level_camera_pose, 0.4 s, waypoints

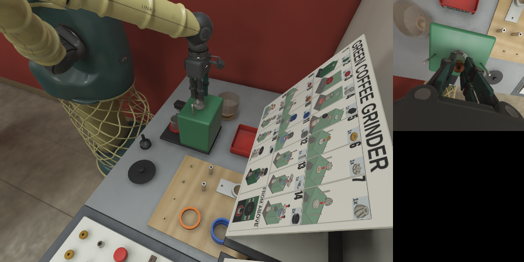R 2 479 616, 1 100 1, -47 1 -88, 20. Camera 1491, -1 75 66, 100 2 0
R500620404501600501453501412020

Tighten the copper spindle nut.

R500619404500600500403500474000
